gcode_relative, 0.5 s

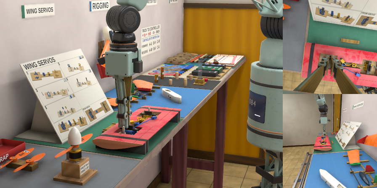R 771 196 70, 0 0 -100, -62 -78 0, 4. Base. Camera 1166 1566 504, -31 -92 -23, -95 31 0

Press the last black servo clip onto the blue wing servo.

G91 G1 X0.2 Y-0.4 Z-11.1 A0.0 B0.0 C0.0 S0.0
